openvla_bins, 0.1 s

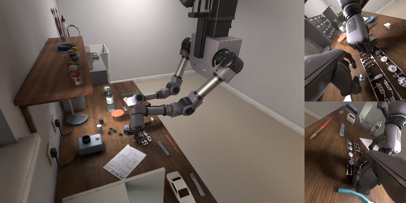R -87 200 1298, -1 86 51, -1 51 -86, 0, tips 15 40 107, 21 50 109, 5 43 67, -11 41 61, -27 39 54. L -124 232 1189, 0 86 51, 52 44 -73, 13, tips 16 -27 108, 23 -66 109, 5 -44 74, -11 -40 66, -27 -37 59. Base. Camera 1588, 0 -86 -51

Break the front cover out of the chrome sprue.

128 128 128 128 128 128 0 128 128 128 128 128 128 128 128 128 128 128 128 128 128 128 128 128 128 128 128 128 43 129 128 128 128 128 128 128 128 128 128 128 128 128 128 128 128 128 128
